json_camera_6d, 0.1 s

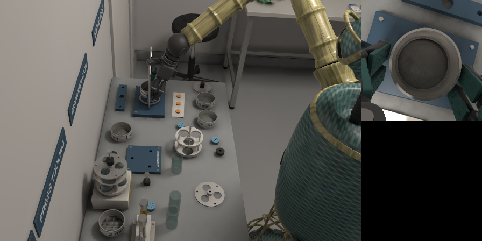R -112 -131 1589, -45 66 60, -1 -68 74, 86. Camera 1868, 7 -73 -68
{"arm": {"position": [-0.112, -0.131, 1.589], "rotation": [-0.893, -0.322, -0.313, -0.014, -0.677, 0.735], "gripper": 0.086}}

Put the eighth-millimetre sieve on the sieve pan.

{"arm": {"position": [-0.112, -0.131, 1.589], "rotation": [-0.894, -0.321, -0.314, -0.014, -0.678, 0.735], "gripper": 0.092}}
